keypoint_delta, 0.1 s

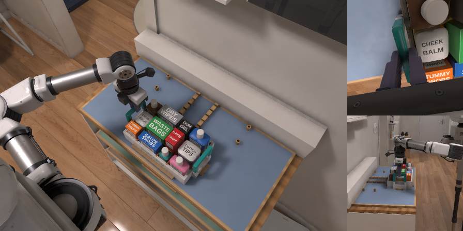R -159 783 499, 1 100 0, 77 0 -64, 13. Base. Camera 908, -2 86 51, 100 3 0

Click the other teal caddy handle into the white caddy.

R500500500491500508509500492 B500500500
